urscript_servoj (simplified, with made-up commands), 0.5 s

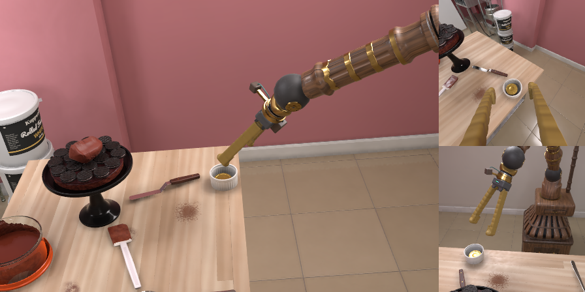R joints 20 26 95 -29 26 -137, 966 -419 1057, 47 -40 -79, -65 -76 0, 101. Camera 976 921 1981, 3 -83 -56, -100 2 -8
servoj([0.3506, 0.4518, 1.6507, -0.5125, 0.4553, -2.3904])
rq_move(71)

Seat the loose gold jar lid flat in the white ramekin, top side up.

halt
